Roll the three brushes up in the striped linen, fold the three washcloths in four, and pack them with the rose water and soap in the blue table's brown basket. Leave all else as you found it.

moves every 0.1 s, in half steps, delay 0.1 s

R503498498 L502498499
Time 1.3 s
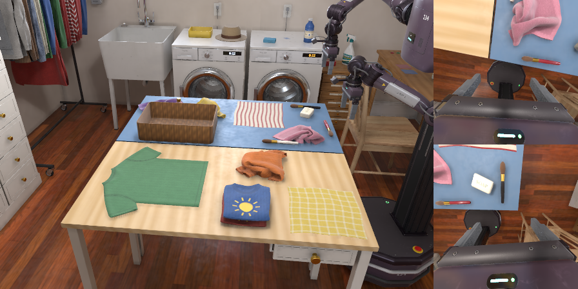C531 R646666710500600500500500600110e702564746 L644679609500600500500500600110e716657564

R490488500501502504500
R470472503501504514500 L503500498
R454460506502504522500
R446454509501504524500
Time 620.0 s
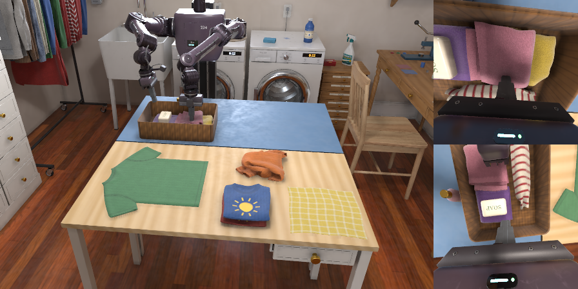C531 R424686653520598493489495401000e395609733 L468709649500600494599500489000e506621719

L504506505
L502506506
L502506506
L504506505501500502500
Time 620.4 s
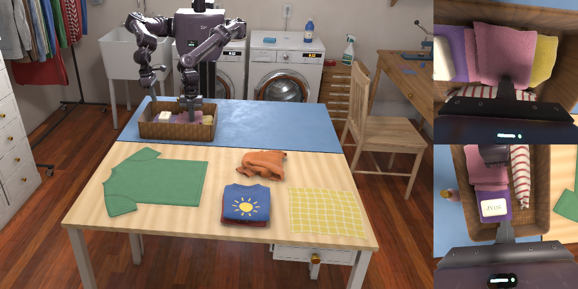C531 R424685653520598493488495401000e395609733 L468710649500600494599500489000e506622719

L504506505
L504506505
L504508505
L502508506
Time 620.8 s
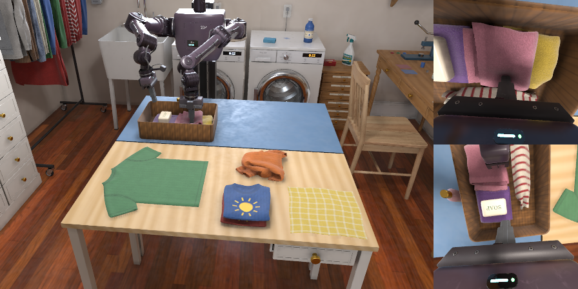C531 R424685653520598493488495401000e395609733 L468712649499600495599500489000e505623719

L502508506
L504508505
L504510505
L502496506
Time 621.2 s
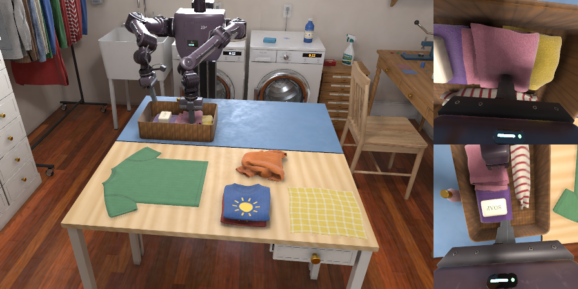C531 R424685653520598493488495401000e395609733 L468713649499600495599500489000e505624719

hold
L504500505
hold
hold
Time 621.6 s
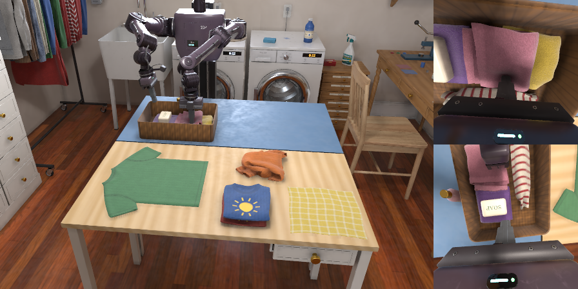C531 R424686653520598493489495401000e395609733 L468712649499600495599500489000e505624719

hold
L503490508
L503476510500498500500
L504470515
L506472521
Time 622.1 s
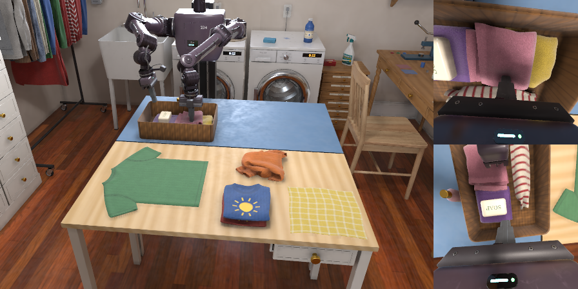C531 R424686653520598493489495401000e395609733 L468709649499600495599500490000e506622719

L507478532e532482493
L509486544e548484490
L510492545500500500500
L507496542
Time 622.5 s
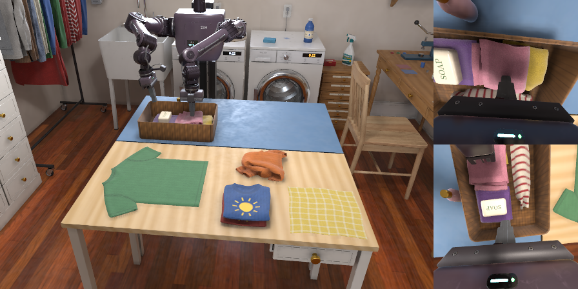C531 R424685653520598493488495401000e395609733 L469705656499600495599500490000e515616718

L504502535
L504508528
L502506516
hold
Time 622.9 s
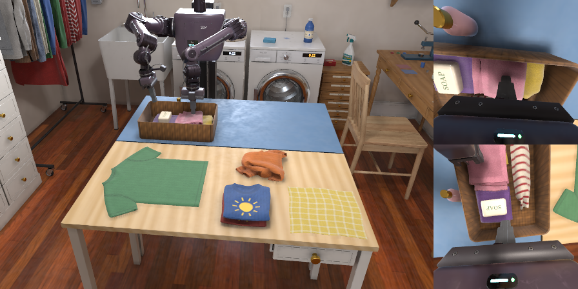C531 R424685653520598493488495401000e395609733 L470706662499600495599500490000e522613717

hold
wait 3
L501498502
hold
hold
